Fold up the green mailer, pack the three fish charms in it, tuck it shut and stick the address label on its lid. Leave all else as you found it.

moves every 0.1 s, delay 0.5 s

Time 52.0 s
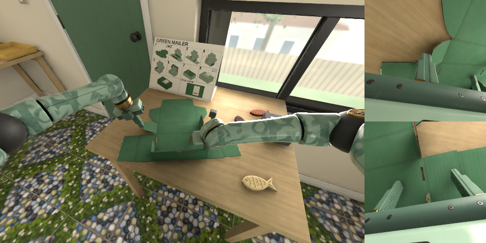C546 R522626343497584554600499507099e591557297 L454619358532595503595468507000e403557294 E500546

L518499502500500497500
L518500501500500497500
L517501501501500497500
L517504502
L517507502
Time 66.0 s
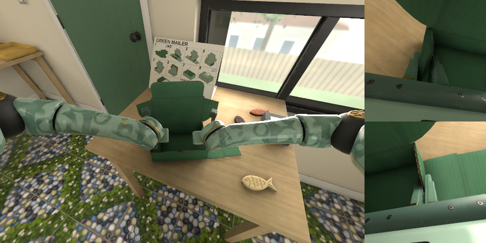C546 R521625343496581558600500508003e591558297 L471620341494582557600503507023e409548298 E500546

L498502500499499501495
L498502500499499501495
L498503500500499501497
L498506500500499501500
L498510500500499502500
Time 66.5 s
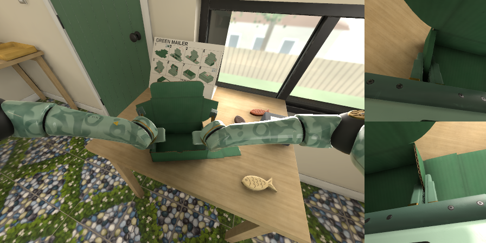C546 R521625343496581558600500508002e591558297 L470619341498583556600498507010e405548296 E500546

L498515500501499503500
L497518500501499503508
L497520500500499502508
L498514501
L498513501
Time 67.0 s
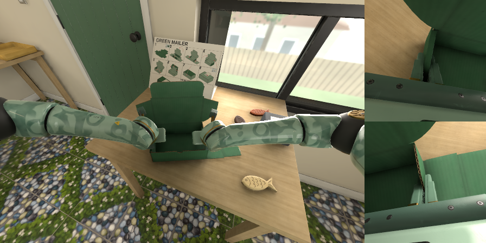C546 R521625343496581558600500508002e591558297 L470619341496582556600500507009e405548297 E500546

L498514501
L497514501
hold
hold
hold
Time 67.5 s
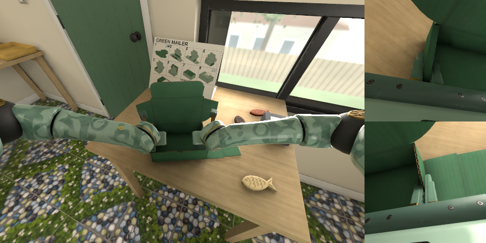C546 R521625343496581558600500508002e591558297 L470623341495582557600501507010e407551297 E500546

hold
R500504500499500499528 L498506503502499500510e502501500
R500500498 L499501504502500498503
R502479490496500500500 L499500505
R506456483491500500500
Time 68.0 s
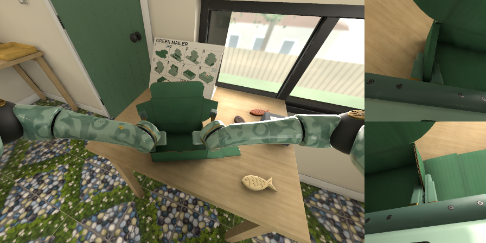C546 R521625344495581558600500508002e591558297 L469624341495583556600502507010e407551297 E500546

R518450481484500502500 L500501501
R530458484479498505500 L500501500501499500487
R544472491476497508500 L500502500
R554484497475496511500 L500502500501500499500
R558491502479497513500 L499502500501500496500
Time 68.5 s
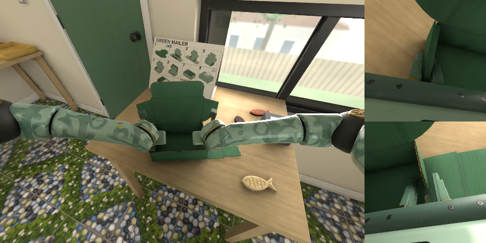C546 R521622341496583556600500508030e592556296 L470624341497583556600500506013e406550296 E500546

R559496506483498513470 L499502500501500493500
R556505507486498512500 L498502500502500491500
R548516506488498512500 L498502500502500490500
R528536503493499511500 L498502500502500490500
R508549501497500509500 L499502500502500491500
